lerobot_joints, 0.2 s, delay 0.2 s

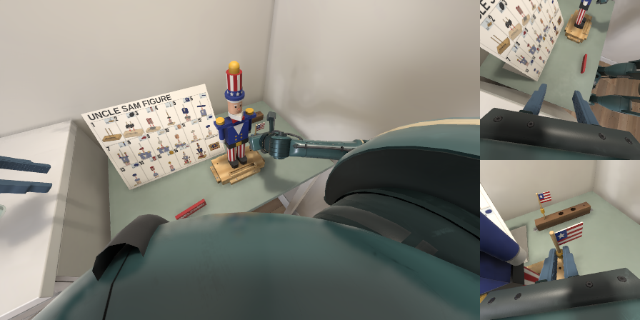R joints 18 63 -48 119 -2 -59 -102, 493 -328 116, 82 -16 -55, -18 -98 1, 12. L joints 115 67 -117 102 -53 63 -57, 461 250 283, 10 -56 -82, -99 -16 -1, 51. Torso joints 394. Base. Head -29 52. Camera 96 -36 576, 54 -30 -78, -48 -88 0
{"right_j1.pos": 18.4, "right_j2.pos": 63.3, "right_j3.pos": -47.7, "right_j4.pos": 119.0, "right_j5.pos": -1.5, "right_j6.pos": -58.5, "right_j7.pos": -101.6, "right_grip.pos": 11, "left_j1.pos": 115.0, "left_j2.pos": 67.3, "left_j3.pos": -116.6, "left_j4.pos": 102.0, "left_j5.pos": -53.4, "left_j6.pos": 63.1, "left_j7.pos": -56.6, "left_grip.pos": 46, "t1.pos": 394.4, "forward.pos": 0.0, "left.pos": 0.0, "turn_left.pos": 0.0, "pan.pos": -28.7, "tilt.pos": 51.6}

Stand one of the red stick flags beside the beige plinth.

{"right_j1.pos": 19.1, "right_j2.pos": 59.6, "right_j3.pos": -48.3, "right_j4.pos": 118.8, "right_j5.pos": -3.1, "right_j6.pos": -62.7, "right_j7.pos": -101.8, "right_grip.pos": 0, "left_j1.pos": 115.0, "left_j2.pos": 67.3, "left_j3.pos": -116.6, "left_j4.pos": 102.1, "left_j5.pos": -53.4, "left_j6.pos": 63.1, "left_j7.pos": -56.6, "left_grip.pos": 46, "t1.pos": 394.5, "forward.pos": -0.1, "left.pos": -0.2, "turn_left.pos": 0.0, "pan.pos": -28.6, "tilt.pos": 51.6}
